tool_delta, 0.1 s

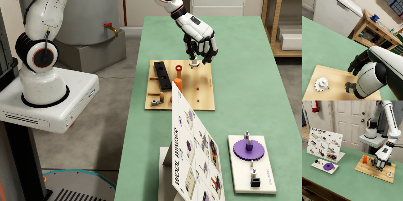R 170 889 1538, 0 100 -1, 91 0 -40, 34, tips 21 39 176, 34 94 178, 9 94 178, -14 57 94, -30 56 84. Base. Camera 981, -1 58 81, 100 2 0

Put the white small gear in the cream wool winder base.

R534473504501501495500t500500500r500501499l500500500 B500500500
